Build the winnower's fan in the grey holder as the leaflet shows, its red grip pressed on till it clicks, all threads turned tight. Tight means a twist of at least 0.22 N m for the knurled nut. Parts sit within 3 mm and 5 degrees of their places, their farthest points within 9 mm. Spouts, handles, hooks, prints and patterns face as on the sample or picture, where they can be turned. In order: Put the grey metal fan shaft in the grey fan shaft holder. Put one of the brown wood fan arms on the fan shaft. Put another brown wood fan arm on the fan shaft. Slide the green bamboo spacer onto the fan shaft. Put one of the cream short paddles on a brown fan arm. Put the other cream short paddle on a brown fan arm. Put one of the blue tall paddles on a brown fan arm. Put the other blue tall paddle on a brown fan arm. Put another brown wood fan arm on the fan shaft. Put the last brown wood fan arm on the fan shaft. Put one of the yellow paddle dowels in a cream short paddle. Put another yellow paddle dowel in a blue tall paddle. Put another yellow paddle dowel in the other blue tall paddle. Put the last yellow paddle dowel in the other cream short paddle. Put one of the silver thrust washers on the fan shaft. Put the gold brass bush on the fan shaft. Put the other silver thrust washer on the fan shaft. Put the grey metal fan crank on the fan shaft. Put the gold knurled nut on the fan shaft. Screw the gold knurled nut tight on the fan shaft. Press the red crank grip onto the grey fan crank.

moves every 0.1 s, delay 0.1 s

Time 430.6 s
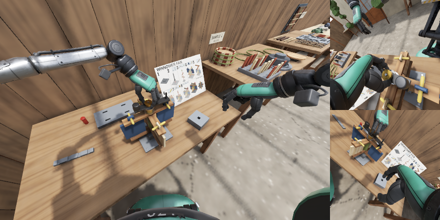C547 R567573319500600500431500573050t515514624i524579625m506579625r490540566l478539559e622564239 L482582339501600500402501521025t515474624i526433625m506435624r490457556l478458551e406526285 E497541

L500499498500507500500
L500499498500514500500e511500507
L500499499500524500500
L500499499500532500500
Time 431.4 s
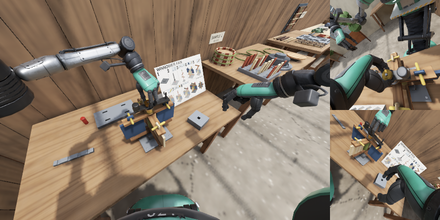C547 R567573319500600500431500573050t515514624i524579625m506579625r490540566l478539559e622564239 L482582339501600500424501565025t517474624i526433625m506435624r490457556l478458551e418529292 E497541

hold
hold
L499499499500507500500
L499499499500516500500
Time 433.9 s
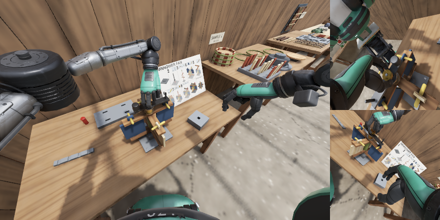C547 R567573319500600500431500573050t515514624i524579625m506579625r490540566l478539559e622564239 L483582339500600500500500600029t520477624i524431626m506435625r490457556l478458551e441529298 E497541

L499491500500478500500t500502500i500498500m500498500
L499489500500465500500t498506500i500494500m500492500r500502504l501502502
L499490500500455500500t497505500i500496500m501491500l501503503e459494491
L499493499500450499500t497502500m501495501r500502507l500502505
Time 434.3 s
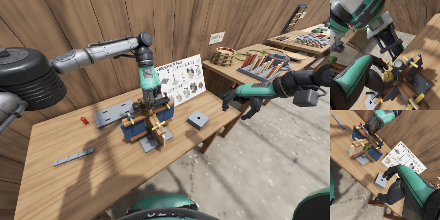C547 R567573319500600500431500573050t515514624i524579625m506579625r490540566l478539559e622564239 L482579340500600500464500593039t518481624i524426626m506429625r490458558l479460552e434527297 E497541

L500497499500449499500t498499500
L500499499500449499500m500501500r500500502l501500503e450497480
L500500500500448499500t499499500r500500502l501500502
L500503500500448499500e457490474
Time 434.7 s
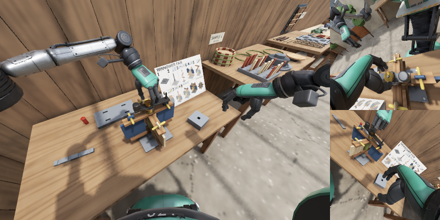C547 R567573319500600500431500573050t515514624i524579625m506579625r490540566l478539559e622564239 L482578339499600500412500547041t516481624i524425626m506426625r490459563l479461557e415525290 E497541

L501507500500450499500r500500502l500500502
L501509499500459499500r500500502
L501510499500470499500
L500506500501483499500l500500501
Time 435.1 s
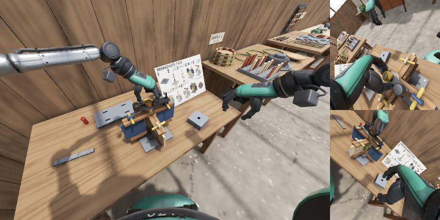C547 R567573319500600500431500573050t515514624i524579625m506579625r490540566l478539559e622564239 L483581339500600499401500486041t515481624i524425626m506426625r490459565l479461559e401522282 E497541

hold
L500500500
hold
L500500500500501500500t500497500i500504499m500502500
L500500500500507500500t500495500i500506499m500505500
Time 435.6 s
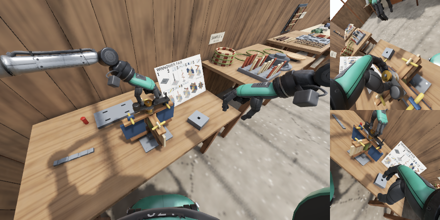C547 R567573319500600500431500573050t515514624i524579625m506579625r490540566l479539559e622564239 L483582339501600500403501476040t515481624i524426626m506426625r490459566l479461560e399521279 E497541

L500500500500514500500e506505506
L500500500500523500500t500496500i500504500m500505500
L500500500500530500500t500501500i500503500m500505500
L500500500500534500500t500499500i500499500m500501500e522510517
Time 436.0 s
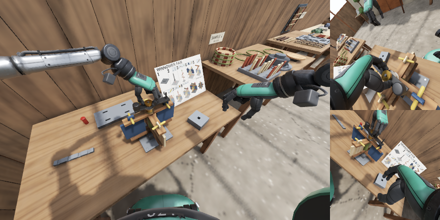C547 R567573319500600500431500573050t515514624i524579625m506579625r490540566l478539559e622564239 L482582339501600500400501500031t515477625i524431625m506431625r490459566l479461560e401523282 E497541

L500500500500534500500t501482495i499506498m500507497r500500499l500500499
L500500500500528500500t503465488i498514496m499514494r500500497l501500497
L501500499500520500500t504456479i497520493m499520490
L501499499500511500500t501459481r500500497l501499497
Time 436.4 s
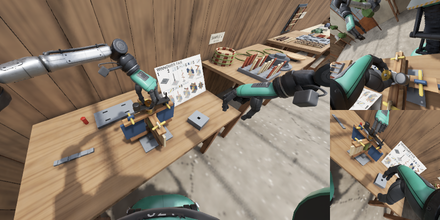C547 R567573319500600500431500573050t515514624i524579625m506579625r490540566l478539559e622564239 L482582339501600500409501541026t519474624i523433625m505433625r491459564l479461558e410527288 E497541

Lt499459480i498522492m500521490r499500497l501500497
Lm500520491l500500498
L501499499t497459480r500500497l500500498
L501499499500502500500
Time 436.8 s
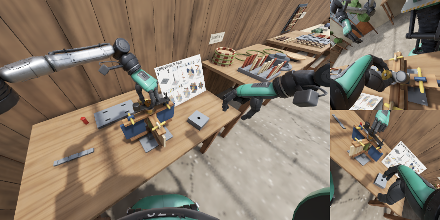C547 R567573319500600500431500573050t515514624i524579625m506579625r490540566l478539559e622564239 L482582339501600500411501546024t521473624i525433624m506434624r490460561l479461555e412528289 E497541

L501499499500511500500i496521493r500499497l500499498
L501499499500520500500
L501499499500524500500e524499511
L501499499500524500500t495459480i498522492r500499498l500499499
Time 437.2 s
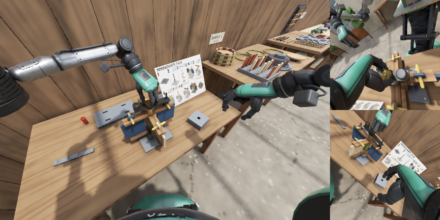C547 R567573319500600500431500573050t515514624i524579625m506579625r490540566l478539559e622564239 L482582339501600500421501561024t521473624i523433625m505434624r490459558l479460552e416528291 E497541

L501499499500516501500
Lt493459480r500499499l500499499
hold
Lt492458479i497521492r499499499
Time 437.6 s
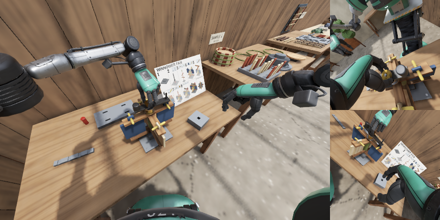C547 R567573319500600500431500573050t515514624i524579625m506579625r490540566l478539559e622564239 L482582339500600499432501573024t522473624i524433625m505435624r490458556l478459551e422528293 E497541

Lt497468487i498516495m500514494
Lt496488497i500506499m500505498r501500500
L500500499t500501500i501500500m500499500r501501500
L500500499t500501500i500499500
L500499499t499501500i500498500m500498500
L500494499500501500500t499501500i500497500m500498500
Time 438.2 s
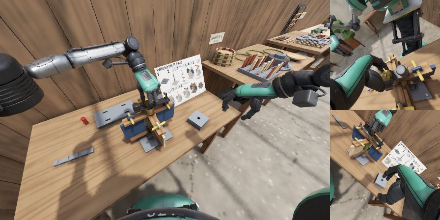C547 R567573319500600500431500573050t515514624i524579625m506579625r490540566l478539559e622564239 L482582339500600499433500574029t523476624i524432625m505433625r491458556l478458551e422528294 E497541

L500488500t498505499i500494500m500494500r500500502l500501501
L500479500t495507499i500493500m501492500r500501504
L498472500500498500500t494505500i500496500m501495500r499499505l501502505
L489467499500493500500t495502500r499501506l501501504e486483492
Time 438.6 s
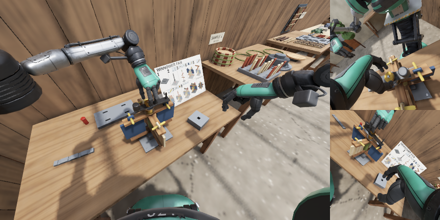C547 R567573319500600500431500573050t515514624i524579625m506579625r490540566l478539559e622564239 L482576339500600499433501574042t519482624i524425625m505426625r491459559l478460552e422527294 E497541

L478466498500488500500t497499500m501499500
L465467498500484500500t499499500r500502503l500500502
L455471499500482500500r500500502
L450478501500481500500r500500502l500500502e461493474
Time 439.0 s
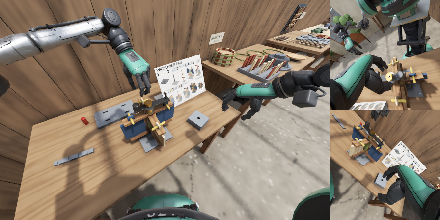C546 R567573319500600500431500573050t515514624i524579625m506579625r490540566l478539559e622564239 L472563339500600500421500561043t515482624i524425625m506425625r490460564l478461557e414521289 E497541

L449488502500480500500e464496474
L450499504500480500500l500500502e469501477
L452507506500480500500e473503478
L455515508499480500500l501500501
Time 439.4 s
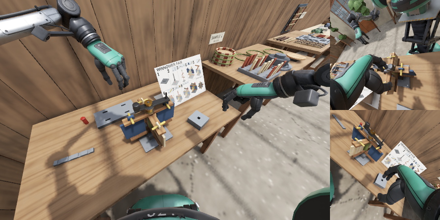C547 R567573319500600500431500573050t515514624i524579625m506579625r490540566l479539559e622564239 L452559340501600500407500537043t515482624i524425625m506425625r490460566l478461559e399519279 E497541

L458520508500480500500
L461524508500480500500
L464526508500480501500
L466528509500480501500
